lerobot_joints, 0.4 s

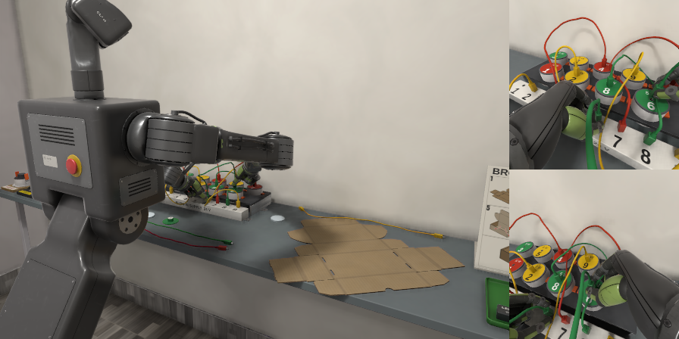R joints 77 20 -97 63 84 -21 55, 649 23 908, -4 66 -75, 100 6 0, 0, tips 15 37 124, 17 59 125, 7 45 62, -10 43 55, -22 42 51. L joints 72 34 -107 99 9 -68 153, 580 118 854, 48 -40 -78, -72 -69 -9, 9, tips 15 -30 124, 15 -64 125, 7 -44 74, -10 -40 66, -21 -39 59. Torso joints 431. Base. Camera -525 -747 1339, 83 49 -26, 50 -86 0
{"right_j1.pos": 77.0, "right_j2.pos": 19.8, "right_j3.pos": -96.9, "right_j4.pos": 63.0, "right_j5.pos": 84.5, "right_j6.pos": -21.0, "right_j7.pos": 55.4, "right_grip.pos": 0, "right_thumb_x.pos": 15.1, "right_thumb_y.pos": 37.4, "right_thumb_z.pos": 124.1, "right_index_x.pos": 16.5, "right_index_y.pos": 58.6, "right_index_z.pos": 125.3, "right_middle_x.pos": 6.8, "right_middle_y.pos": 45.1, "right_middle_z.pos": 62.2, "right_ring_x.pos": -10.4, "right_ring_y.pos": 43.3, "right_ring_z.pos": 55.5, "right_little_x.pos": -22.0, "right_little_y.pos": 41.5, "right_little_z.pos": 50.8, "left_j1.pos": 72.4, "left_j2.pos": 34.1, "left_j3.pos": -106.9, "left_j4.pos": 99.5, "left_j5.pos": 8.8, "left_j6.pos": -67.8, "left_j7.pos": 152.5, "left_grip.pos": 9, "left_thumb_x.pos": 15.0, "left_thumb_y.pos": -29.8, "left_thumb_z.pos": 124.4, "left_index_x.pos": 15.2, "left_index_y.pos": -63.6, "left_index_z.pos": 125.1, "left_middle_x.pos": 6.6, "left_middle_y.pos": -43.9, "left_middle_z.pos": 73.8, "left_ring_x.pos": -10.2, "left_ring_y.pos": -40.0, "left_ring_z.pos": 66.0, "left_little_x.pos": -21.3, "left_little_y.pos": -39.4, "left_little_z.pos": 59.5, "t1.pos": 431.3, "forward.pos": 0.0, "left.pos": 0.0, "turn_left.pos": 0.0}

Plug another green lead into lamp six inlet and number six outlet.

{"right_j1.pos": 77.0, "right_j2.pos": 21.4, "right_j3.pos": -96.6, "right_j4.pos": 63.8, "right_j5.pos": 86.3, "right_j6.pos": -21.0, "right_j7.pos": 53.1, "right_grip.pos": 0, "right_thumb_x.pos": 18.2, "right_thumb_y.pos": 53.4, "right_thumb_z.pos": 118.1, "right_index_x.pos": 18.7, "right_index_y.pos": 42.6, "right_index_z.pos": 119.2, "right_middle_x.pos": 6.7, "right_middle_y.pos": 44.7, "right_middle_z.pos": 62.4, "right_ring_x.pos": -10.6, "right_ring_y.pos": 43.6, "right_ring_z.pos": 55.3, "right_little_x.pos": -21.4, "right_little_y.pos": 41.1, "right_little_z.pos": 51.3, "left_j1.pos": 72.3, "left_j2.pos": 34.1, "left_j3.pos": -106.9, "left_j4.pos": 99.4, "left_j5.pos": 8.7, "left_j6.pos": -67.8, "left_j7.pos": 152.5, "left_grip.pos": 10, "left_thumb_x.pos": 15.0, "left_thumb_y.pos": -29.3, "left_thumb_z.pos": 124.6, "left_index_x.pos": 14.8, "left_index_y.pos": -64.1, "left_index_z.pos": 125.0, "left_middle_x.pos": 5.7, "left_middle_y.pos": -43.9, "left_middle_z.pos": 73.7, "left_ring_x.pos": -10.3, "left_ring_y.pos": -39.9, "left_ring_z.pos": 65.7, "left_little_x.pos": -20.9, "left_little_y.pos": -39.4, "left_little_z.pos": 59.6, "t1.pos": 431.3, "forward.pos": -0.1, "left.pos": -0.2, "turn_left.pos": 0.0}
